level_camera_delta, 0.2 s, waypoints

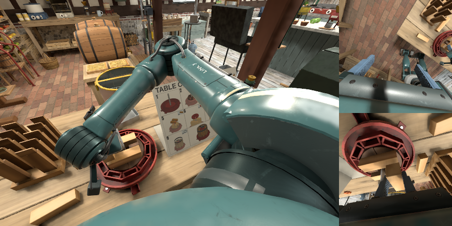R -208 389 233, -23 85 47, -90 0 -44, 34. L -471 60 -131, 0 100 0, 70 0 72, 110. Base. Head -46 43. Camera 527, 0 68 73, 100 0 0

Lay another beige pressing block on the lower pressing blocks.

R512523504500500500466 L500500500 B500500500 E501500
